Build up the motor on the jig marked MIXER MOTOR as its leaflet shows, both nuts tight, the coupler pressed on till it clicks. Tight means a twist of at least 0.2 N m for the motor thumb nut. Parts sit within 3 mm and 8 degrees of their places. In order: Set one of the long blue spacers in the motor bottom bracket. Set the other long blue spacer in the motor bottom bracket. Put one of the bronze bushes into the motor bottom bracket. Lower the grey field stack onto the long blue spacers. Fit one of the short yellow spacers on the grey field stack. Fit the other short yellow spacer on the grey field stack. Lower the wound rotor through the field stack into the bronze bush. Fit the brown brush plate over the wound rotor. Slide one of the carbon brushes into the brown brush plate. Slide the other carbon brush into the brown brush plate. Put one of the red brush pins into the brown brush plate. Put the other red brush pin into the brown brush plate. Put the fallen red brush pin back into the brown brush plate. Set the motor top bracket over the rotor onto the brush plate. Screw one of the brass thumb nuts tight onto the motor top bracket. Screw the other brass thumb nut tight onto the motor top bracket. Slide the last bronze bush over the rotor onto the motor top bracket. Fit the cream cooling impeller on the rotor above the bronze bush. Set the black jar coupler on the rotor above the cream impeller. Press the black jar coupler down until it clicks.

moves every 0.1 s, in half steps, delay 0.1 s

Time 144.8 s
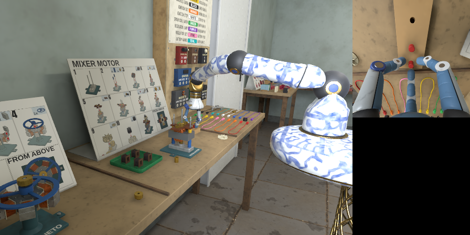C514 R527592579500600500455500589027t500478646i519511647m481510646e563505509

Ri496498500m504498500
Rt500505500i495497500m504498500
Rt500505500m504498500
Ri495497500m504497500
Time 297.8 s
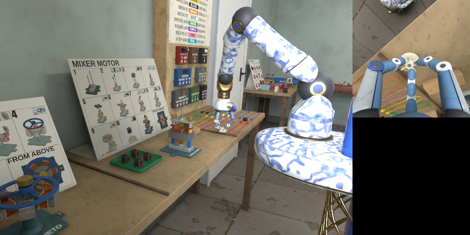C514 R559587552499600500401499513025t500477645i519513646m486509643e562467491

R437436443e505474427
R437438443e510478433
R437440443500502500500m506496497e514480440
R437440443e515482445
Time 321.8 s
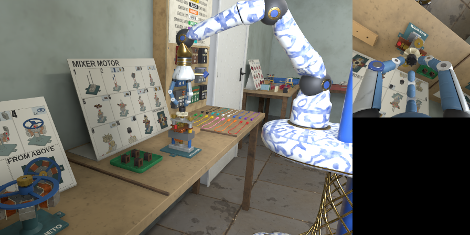C514 R509547507500600500451500413033t500475646i521513647m479512646e583460484

Rt500503499i495497498m504498499
Rt500512494i483490490m516491491
Rt500502500i498499500m502499500
R500500500t500506498i493496497m507496497
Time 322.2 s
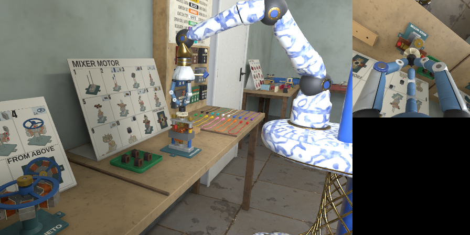C514 R509548507500600500450500413016t500484646i514507646m485508646e583460484

R500502500t500512494i485492491m515492491
R500506500t500498502i503502503m498501503
R500508500t500504499i494497497m506497498
R500510500t500495503i506504504m495504504
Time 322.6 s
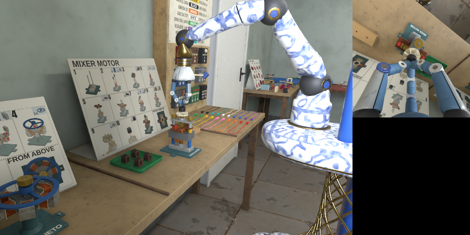C514 R509548507500600500450500413000t500492643i505502642m494503642e582460484

R500510500t500497502
R500512500t500495503
R500516500t500494504i505503503m496503503
R500520500t500493504i506504503m495503503
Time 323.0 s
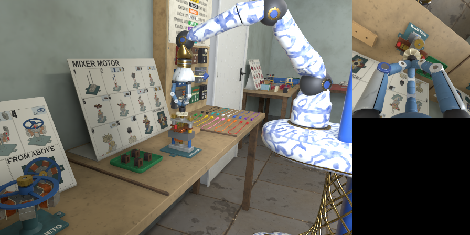C514 R509549507500600500450500413002t500491644i507504644m492505644e582460484

R499524498t500492505i507504504m494503504
R499528498t500491504i508505504m493504504
R499530498t500491504i509506504e491512492
Rt500490505i509506505m492505505
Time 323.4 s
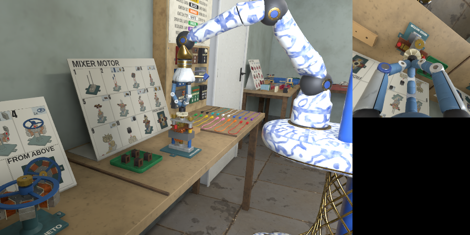C514 R509549507500600501450500413002t500490645i508504644m492505644e582460484

Rt500489505i510507505m491505505
Ri511507506m490506506
Rt500488506i512508506m489506506
Rt500487506i513509507m488507506
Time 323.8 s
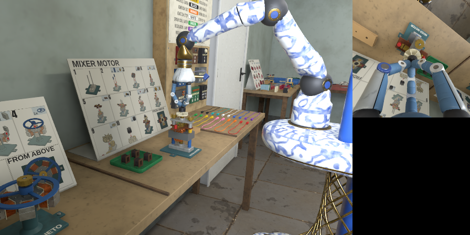C514 R509549507500600501450500413002t500490644i508504644m492505644e582461483

Rt500486506m487507506
Rt500482506i517511507m483509507
R499522498t500474506i524515506m477513506
R499510498t500467505i530519505m470517505
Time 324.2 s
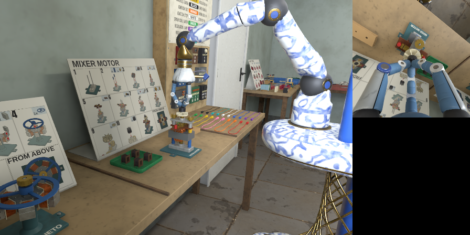C514 R509549507500600501450500413003t500489645i508504644m492504644e582461484

R499500498t500481501i533520505m468518505
R498490497t500503497i532518505m467517505
R499488498t500512497i506503500m497501499
R501490502i489493498m511493498
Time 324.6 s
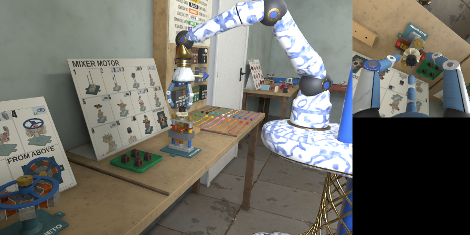C514 R508548507500600500450500413066t500466648i539523649m462522649e582461484

Rt500505499i484490498m516491498
hold
Ri494496499
R500502500i497498499
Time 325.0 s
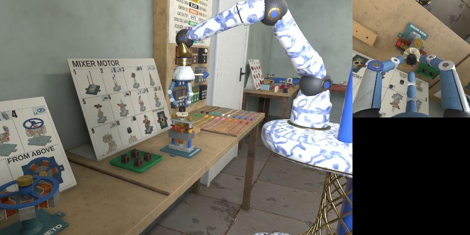C514 R509548507500600500450500413039t500474647i525515647m476514647e583460484

R500510500
R500518500
R500522500
R500522500
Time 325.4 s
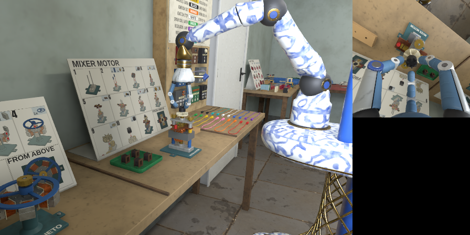C514 R509550507500600500450500413037t500474647i523513647m477513647e582461484

R500518500
R500510500
R500504500
hold
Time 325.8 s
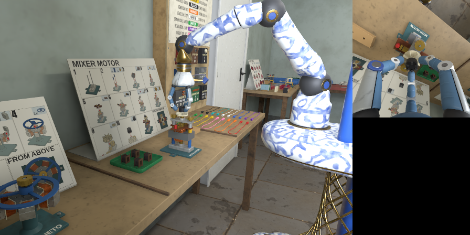C514 R508553507500600500450500413037t500474647i523513647m477513647e581462484

hold
R500502500t500503500i498499500m504498499
Rt500505500i496497500m505497499
Rt500505500m505497500
R500498500t500505500i496497500m504497500
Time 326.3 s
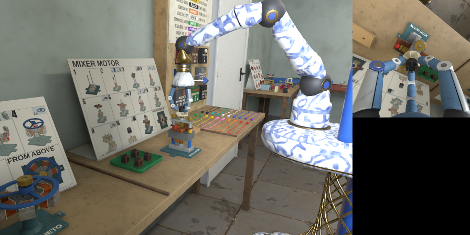C514 R508554507500600500450500413030t500477647i521512647m480512646e581462484

Rt500505500i496498500m504498500
Rt500505500i495498500m505497500
Rt500503498i496498498m504498498
Rt500506496i491495495m509494495
R500498500t500511494i485491491m515491491
R500496500t500512495i485491492
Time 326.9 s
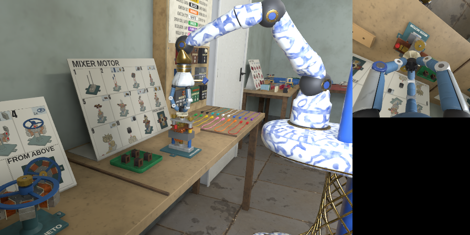C514 R508554507500600500450500413023t500481646i518510646m483510647e581462484

R501494502
R501492502
hold
hold
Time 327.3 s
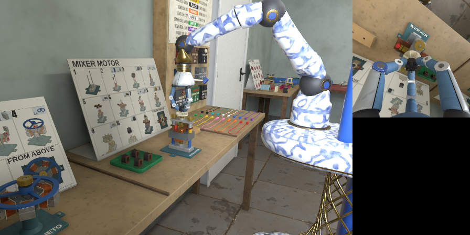C514 R509553507500600500450500413022t500481646i518510646m484509646e581462484

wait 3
R500500500t500506498i492496497m508496497
R500502500t500501500i499500500m501500500
Rt500499500i501500500m499500500
Rt500498500i501501500m499501500
R502500499t500498499i502501499m498501499
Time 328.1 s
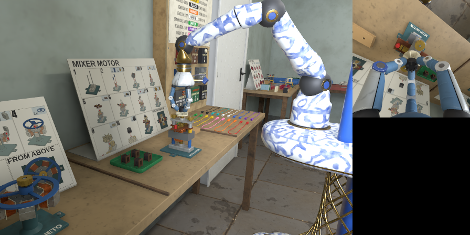C514 R508553507500600500450500413025t500480647i519511647m483510647e581462484

R502496499t500497499i502501499m498501499
R500472500t500492500i507504500m492504500
R501444502t500487500i511507500m488507500
R507420502t500483500i515509500m485509500e524478501
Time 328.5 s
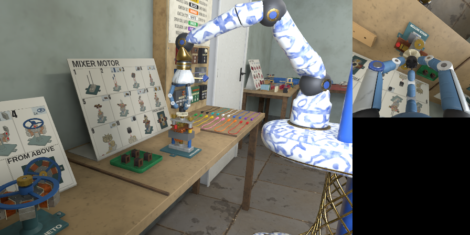C514 R508549507500600500450500413036t500474646i523513646m478513647e582461484

R516408500t500481500i517510500m484509500e531474501
R542418498t500481500i517510500m483510500
R569436496t500486500m487507500
R586454495
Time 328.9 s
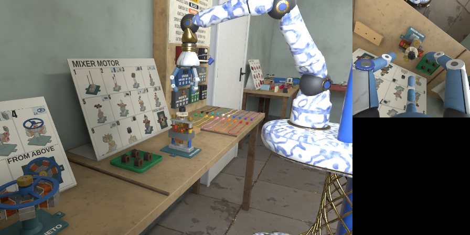C514 R513534507500600500450500413073t500455647i539523647m462522647e589455485

R589470496
R574482497
R554488498
R529494498
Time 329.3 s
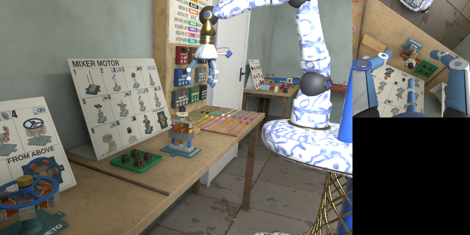C514 R531526506499600500450500413090t500447646i546526646m455526647e607445488

hold
hold
hold
hold
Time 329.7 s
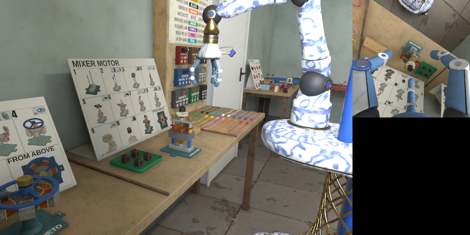C514 R533525505500600500451500413090t500447646i546526646m454526647e611443489

hold
hold
hold
hold
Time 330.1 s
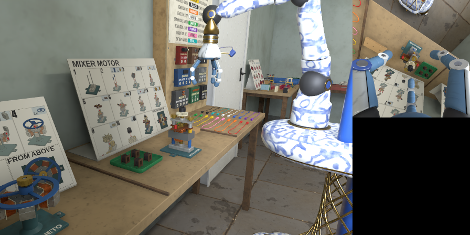C514 R533525505500600500451501413090t500447646i546526646m454526647e611443489

hold
hold
hold
hold
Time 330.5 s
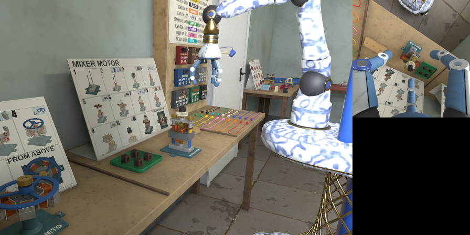C514 R533525505500600500451501413090t500447646i546526646m454526647e611443489

done
